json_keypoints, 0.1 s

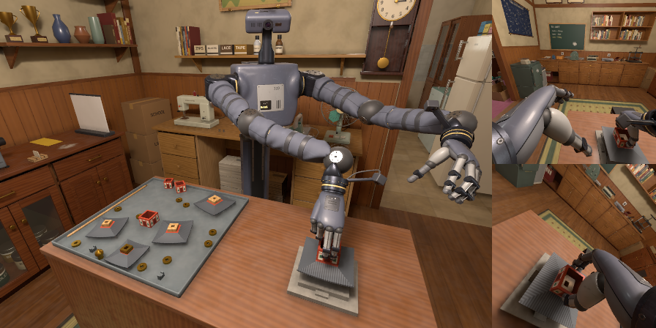R 743 -61 121, -1 -2 -100, 81 -59 1, 49, tips 15 13 124, 23 77 126, 6 77 126, -10 43 56, -22 42 51. L 787 145 293, 3 -70 -71, -93 24 -28, 96, tips 15 12 123, 21 -106 124, 4 -106 125, -13 -107 122, -28 -104 102. Base. Camera 1151 -387 580, -88 23 -42, 26 97 -1
{"right": {"points": [743.9, -58.9, 240.9, 715.6, -40.6, 120.8, 770.9, -81.2, 121.1], "thumb": [14.7, 13.3, 124.4], "index": [23.4, 77.1, 125.7], "middle": [6.0, 76.9, 125.5], "ring": [-9.8, 43.0, 55.5], "little": [-21.9, 42.0, 50.9]}, "left": {"points": [782.8, 229.1, 378.6, 732.6, 158.9, 277.1, 840.5, 131.1, 309.1], "thumb": [15.1, 12.0, 123.1], "index": [21.1, -105.7, 124.2], "middle": [4.0, -106.2, 125.3], "ring": [-12.5, -106.9, 121.5], "little": [-28.1, -104.4, 102.2]}, "base": [0.0, 0.0, 0.000]}

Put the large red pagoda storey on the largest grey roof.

{"right": {"points": [743.7, -58.8, 235.7, 721.5, -44.8, 115.6, 764.7, -76.6, 115.9], "thumb": [15.4, 35.4, 121.2], "index": [22.5, 67.0, 124.3], "middle": [6.4, 65.7, 123.2], "ring": [-10.0, 42.9, 55.6], "little": [-21.5, 42.0, 50.9]}, "left": {"points": [782.7, 228.9, 378.6, 732.5, 158.7, 277.0, 840.5, 130.9, 309.1]}}
